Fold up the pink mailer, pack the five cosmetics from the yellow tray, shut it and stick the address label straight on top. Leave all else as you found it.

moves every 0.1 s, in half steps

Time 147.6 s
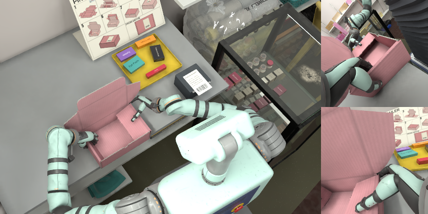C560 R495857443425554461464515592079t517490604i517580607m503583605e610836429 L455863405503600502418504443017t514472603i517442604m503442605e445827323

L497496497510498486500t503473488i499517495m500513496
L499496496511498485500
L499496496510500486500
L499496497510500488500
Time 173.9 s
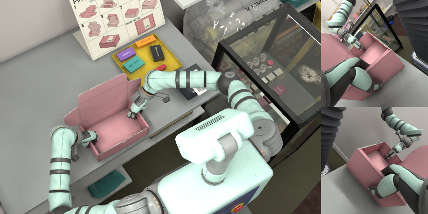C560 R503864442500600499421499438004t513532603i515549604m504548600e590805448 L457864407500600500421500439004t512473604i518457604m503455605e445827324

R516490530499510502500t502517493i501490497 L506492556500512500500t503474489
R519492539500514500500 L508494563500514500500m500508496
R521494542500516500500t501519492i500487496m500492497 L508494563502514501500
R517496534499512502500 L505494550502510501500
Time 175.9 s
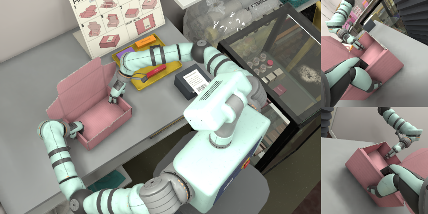C560 R480863459499600498436498423003t514532604i519548605m504548601e564804484 L443863415500600500436499423004t512472604i516456605m504455605e462824335

B509487526
B504495510
hold
hold
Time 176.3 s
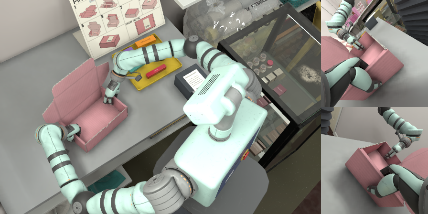C560 R476863458499600499440498420003t514532604i519548605m504548601e558804488 L441863412500600500440500420004t512472604i516456605m503455605e463824334

Rt500520491m501493497
hold
hold
Rm500494498
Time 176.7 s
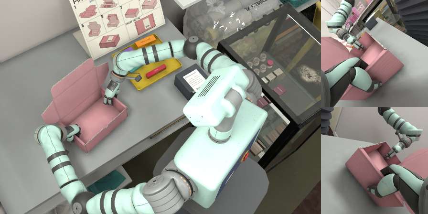C560 R475863458499600499440498420003t514532604i519548605m505548602e558804488 L441863412500600500440500420004t512472604i516456605m503455605e463824334

hold
hold
R501498498500496500500 L506498495500496500500
R500500500500494500500 L511498493500494500500
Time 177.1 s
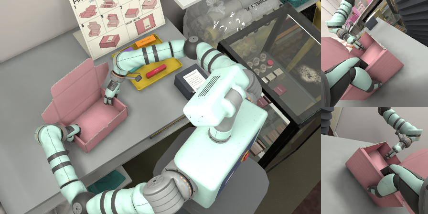C560 R475863458499600499441498419004t514532604i519548605m505548603e558804487 L441864412500600500441500420004t512472604i516456605m503455605e464824334

R500500500500492500500 L516500490500492500500
R500500500500490500500 L516502488500490500500
R501502498500490500500 L514502490500490500500
R501504498t500516494i498487495m500496498 L508506494t503481493i501512495m500507496
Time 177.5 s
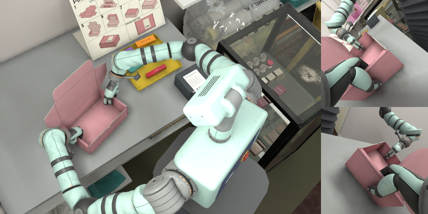C560 R475864458500600498446498416004t514532604i519548605m505548603e556805486 L444864410500600500446500416004t512472604i516456605m503455605e465826329

R503506499t500505498i499496498m500499499 L503506497t501493498i501504499m500503499
R503506499t500499500i500501500m500501500 L503504499t500501500i499500500m500499500
Rt500499500i500501500m500501500 L503500499t500501500i498499500
R501500498t500498500i500502500m500502500 L501498498t500501500i499498500m500498500
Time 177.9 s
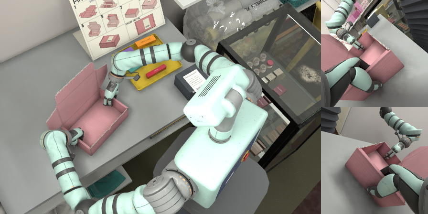C560 R475865458500600498447498415006t514530604i519550605m505549602e556806485 L444866409500600500446500416007t512474604i516455605m503454606e466827329

Rt500498500i500502500m500503501 Lt500502500i499498500m500497500
R501496498t500493500i500507500m500506501 L501496498t500505500i499492500m500492500
R501496496t499486500i500512500m500513502 L501494496t501510500i500486500m500487500
R503488497499500502500t499488501i499510500m499511502 L499486496503500499500t501510500i502484500m500487500
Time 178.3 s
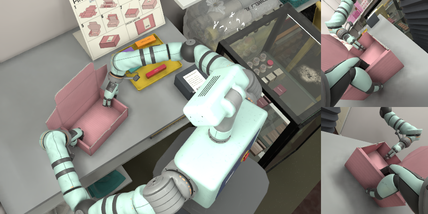C560 R475866457500600498447499415015t514526604i519554606m505553603e555806485 L444866409500600500446500416015t511477604i515450605m503449606e466827328

R508460496494506505500 L496460499508504496500t501505500i502489500
R512434495489512509500t499497500m499502501 L494434498513506491500i502495500
R520426504483514514500 L490426493519506487500
R524434512481512515500 L483434488521506486500
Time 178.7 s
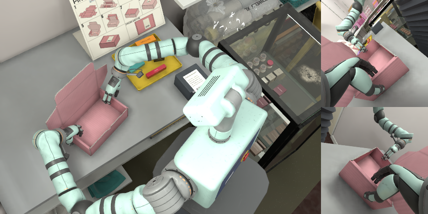C560 R476854457493599491441489420034t513516604i518562606m504563605e563803491 L442854408506599509444511418034t512484604i517437605m503438606e463823326

R521466519481508513500 L482466484521502488500
R516498522484504510500 L483498480516500490500
R510518514 L490518486508500494500
R505524504497500501500 L497524495
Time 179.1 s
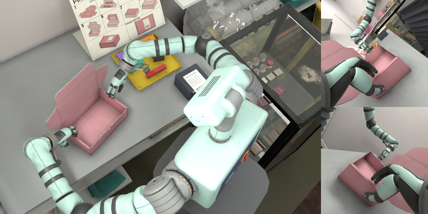C560 R479852460485597481439476424034t513516604i518562606m504562605e570806493 L438852405514597520444524421034t513484604i518437605m503438606e463823325

R502522501 L503522499
R502520501 L503520499
R502500501 L500500500m501501501
R500476500m500499502e499478510 L500476500
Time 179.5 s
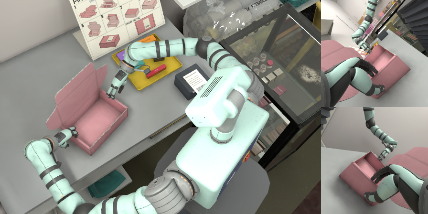C560 R480853461484597481439475425035t513516604i518563606m503564605e570808492 L439853405514597521445525421034t513484604i518437605m503437605e464824325

R500454500e498466514 L502454501
R504446499 L504446499
R506464495 L505464497
Rm500500499 L505486497
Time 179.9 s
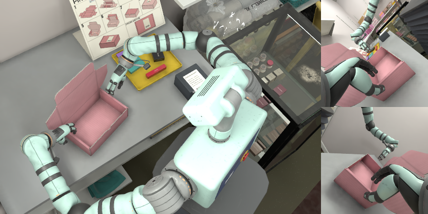C560 R479844461485597481439476424034t513516604i518563606m503563606e570802495 L438844405513597520445524420034t513484604i518437605m504437605e461820323

R503496499
hold
hold
hold
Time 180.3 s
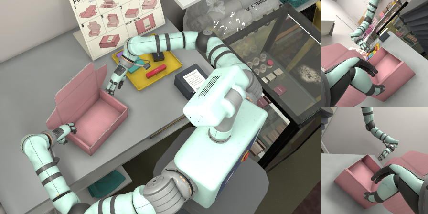C560 R479844461485597481439476424034t513516604i518563606m504563605e570802495 L438844406514597520444524420034t513484604i518437605m504437605e461820324

R510494501501518498500 L501488484497496501500
R518494503500540494500 L497478468495494503500
R525492506500558492500 L495470455492492506500
R529492507499570489500 L494464446489488507500
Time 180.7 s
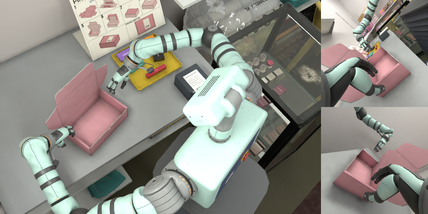C560 R482844462485598486420480443034t513516604i518563606m504563605e577797498 L437841399510598517447520417034t513484604i518437605m504437605e461818317

R537492509497576489500i500501500e539462516 L491462443488488505500
R544496520498580487500e544506505 L490464445488490505500
R549498538500586487500e544524501 L494470452490492505500e501478465
R567506569500594487500 L497478468492494504500
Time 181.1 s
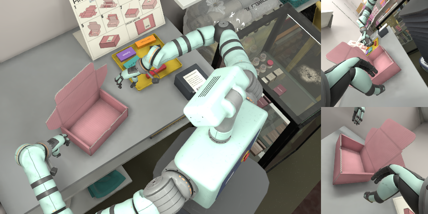C560 R490843465488599492401487492034t513516604i518563606m504563605e587794500 L435834388505599510453511412034t513484604i518437605m504437605e460811307

R586514594500600485500 L499488483
R595518607501600484500
R594522609501594484500 L503496499500498500500
R585530597502576486500
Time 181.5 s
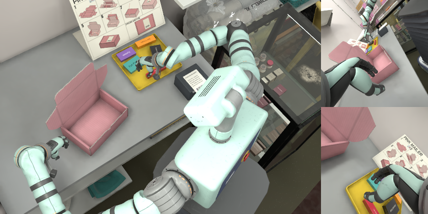C560 R511847489496600498426498567035t513516604i518564606m504563605e600793501 L435832385504600508455509411034t513484604i518437605m504437605e460810305

R568536578503550490500 L501498498500500500500
R547534550502526494500
R529526528
R515514513
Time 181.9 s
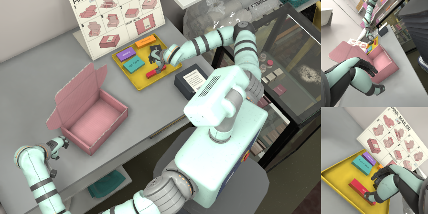C560 R521854500499600500444500583035t513516604i518564606m504563605e606793500 L435832385504600508455509411034t513484604i518437605m504437605e460810305

hold
hold
R500500500
R504524501
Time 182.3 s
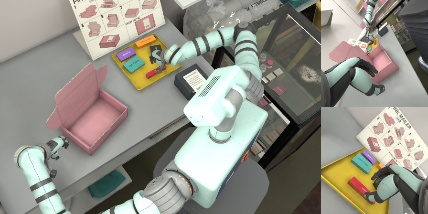C560 R522856502500600500444500583035t513516604i518564606m504563605e606794500 L435832385504600508455509411034t513484604i518437605m504437605e460810305

R508550502500498500500
R506554502
R504544501500498500500
R503526499
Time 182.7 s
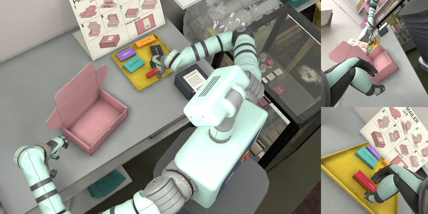C560 R523866502500600500443500582035t513516604i518564606m504563605e606800499 L435832385504600508455509411034t513484604i518437605m504437605e460810305

hold
hold
Rt500502500i500496500m500498500
R502496501t500505500i500494500m500496500
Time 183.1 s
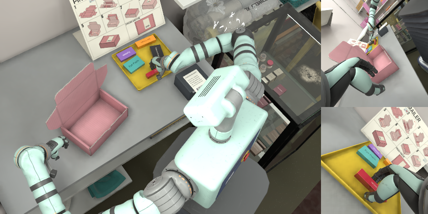C560 R523868502500600500442500582034t513516604i518563606m504563605e606801499 L435832385504600508455509411034t513484604i518437605m504437605e460810305

Rm500496500
Rt500504500i500494500m500496500
Rt500504500i500494500m500496500
Ri500494499m500496500
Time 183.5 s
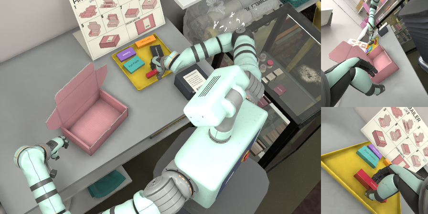C560 R523868502500600500442500582024t513520604i518557606m504558605e606800499 L435832385504600508455509411034t513484604i518437605m504437605e460810305

Rt500504500i500494499m500496500
Rt500504500i500494500m500496500
Rt500499500i499500500m500496500
Rm500496500
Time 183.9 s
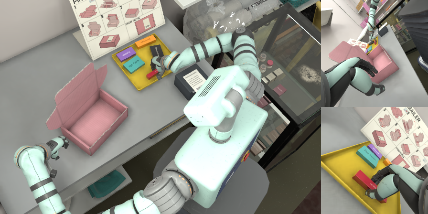C560 R523868502500600500442500582017t513523605i518552606m504554605e606800499 L435832385504600508455509411034t513484604i518437605m504437605e460810305

Rt500505499i499496499m500499500
Rt501514497i500491498m500499499
Rt502520494i500487496m500497498
Rt502521493i499486495m500495497
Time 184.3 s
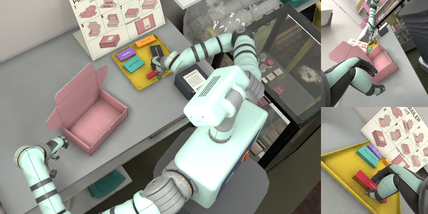C560 R523868502500600500442500582016t513523605i518551606m504553605e606800499 L435832385504600508455509411034t513484604i518437605m504437605e460810305

Rm500494498
Rt502519494
hold
hold
hold
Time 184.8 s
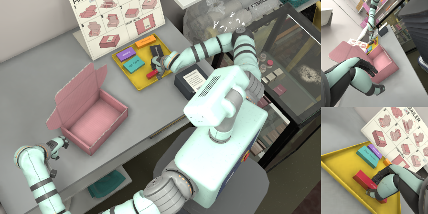C560 R523868502500600500442500582015t512524604i517551606m503552605e606800499 L435832385504600508455509411034t513484604i518437605m504437605e460810305

R503482499e497486503
R499464496e494476506
R482450478500496500500
R462444455500492500500
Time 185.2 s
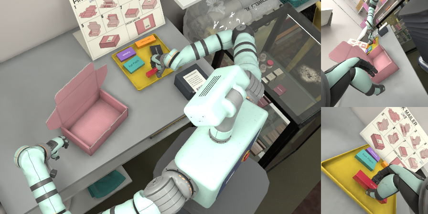C560 R521862500500600500441500581014t512524604i517551606m503552605e605797500 L435832385504600508455509411034t513484604i518437605m504437605e460810305

R438444430500488500500
R420450413500486500500
R414454404500484500500
R413454404500484500500
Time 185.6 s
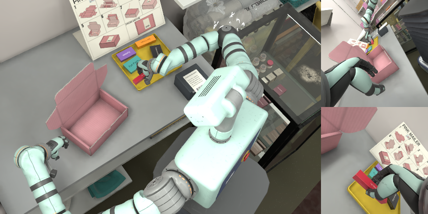C560 R505851483500600500433500575014t512524604i517551606m503552605e587800499 L435832385504600508455509411034t513484604i518437605m504437605e460810305

R414454404500486500500e386500477
R414458404499486502500
R414472406499488502500
R413484408500490500500
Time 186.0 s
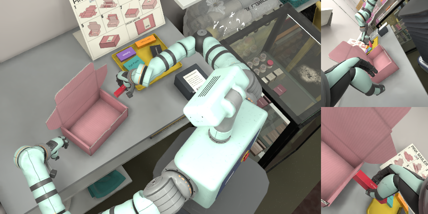C560 R485843462500600500426500567014t512524604i517551606m503552605e562800492 L435832385504600508455509411034t513484604i518437605m504437605e460810305

R413492410500492500500
R412496412499492502500
R412498412499492504500
R415502415499494504500
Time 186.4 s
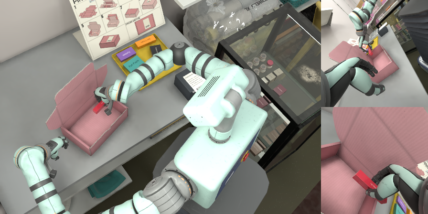C560 R467843444501600500423500563014t512524604i517551606m503552605e541801475 L434833385504600508455509411034t513484604i518437605m504437605e460810305

R426516427499494502500
R442534444 L504496501
R464558468499498504500i500485494
R485578487499498504500e496530467
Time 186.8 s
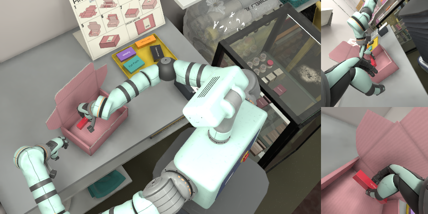C560 R452848429501600500421501561014t512524604i517551606m503552605e531803459 L434833385504600508455509411034t513484604i518437605m504437605e460810305

R498584499e503532478
R503574503e506532481
R505554504e504524487
R503530503t501514496i500489496m500496498
